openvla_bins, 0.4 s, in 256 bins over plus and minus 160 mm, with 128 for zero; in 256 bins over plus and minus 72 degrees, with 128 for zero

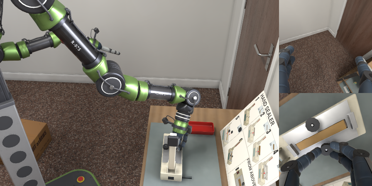R 173 230 1224, 4 79 61, 49 -55 68, 17, tips 0 -17 145, 12 18 146, -12 16 146. L -173 -235 1509, 54 7 84, 77 36 -52, 126, tips 0 75 145, 12 -74 147, -12 -74 147. Base. Camera 1010, -3 -80 -60

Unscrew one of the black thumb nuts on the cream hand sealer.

129 127 127 125 58 76 3 128 130 128 128 128 128 128 127 128 128 128 128 128 128 128 255 128 128 128 128 128 128 128 128 128 128 128 128
